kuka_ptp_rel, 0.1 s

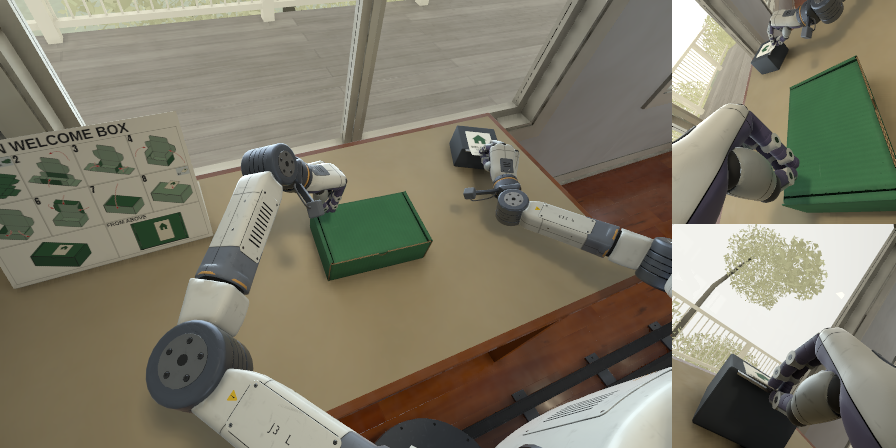R joints 42 44 -62 79 -43 -57 109, 728 -388 86, 75 -34 -57, 51 -24 82, 0, tips 15 39 124, 24 51 125, 8 52 126, -10 41 60, -22 40 55. L joints 72 39 -68 76 105 -63 -46, 631 134 156, 4 -14 -99, -27 95 -14, 0, tips 14 -39 124, 22 -48 125, 4 -49 125, -13 -51 122, -28 -53 109. Torso joints 661. Base. Camera 178 357 775, 52 -28 -80, -37 -93 9

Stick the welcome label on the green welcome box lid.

R: PTP_REL {A1 0.32, A2 0.25, A3 -0.16, A4 0.34, A5 0.41, A6 -0.13, A7 -0.33}
R: SET_thumb({thumb_x 0.0, thumb_y 1.1, thumb_z -0.1})
R: SET_middle({middle_x -0.7, middle_y -1.1, middle_z -0.6})
